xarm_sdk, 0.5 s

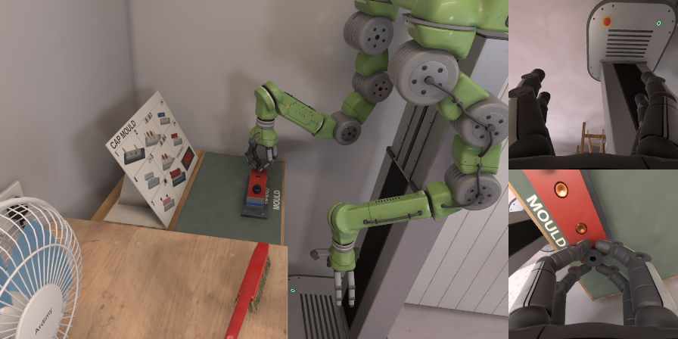R 359 -129 893, 0 0 -100, 88 -47 0, 5, tips 19 -10 146, 18 11 146, -18 10 145, -18 -11 147. L 98 190 695, -17 0 -99, 0 -100 0, 126, tips 18 74 147, 18 -74 147, -18 -74 147, -18 74 147. Base. Camera 438 908 1520, -5 -85 -53, -100 0 10
right.set_servo_cartesian([358.8, -129.2, 892.5, 179.9, 0.0, 62.1])
right.set_gripper_position(31)
right.move_thumb(19.2, -9.6, 146.0)
right.move_index(18.4, 11.0, 145.9)
right.move_middle(-18.4, 10.4, 145.2)
right.move_ring(-18.4, -10.7, 146.5)
left.set_servo_cartesian([97.9, 190.1, 695.3, -179.9, 9.9, 0.0])
left.set_gripper_position(850)
left.move_thumb(18.4, 74.0, 146.6)
left.move_index(18.4, -74.1, 146.5)
left.move_middle(-18.4, -74.1, 146.5)
left.move_ring(-18.4, 74.1, 146.5)
base.move(0.0, 0.0, 0.0)

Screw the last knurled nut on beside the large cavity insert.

right.set_servo_cartesian([358.3, -130.1, 892.1, 180.0, 0.1, 129.0])
right.set_gripper_position(150)
right.move_thumb(18.2, -18.1, 146.6)
right.move_index(18.4, 19.3, 146.0)
right.move_middle(-18.4, 17.6, 146.6)
right.move_ring(-18.4, -17.8, 146.5)
left.set_servo_cartesian([97.7, 189.7, 695.4, -179.9, 9.9, 0.0])
base.move(0.1, -0.1, 0.0)
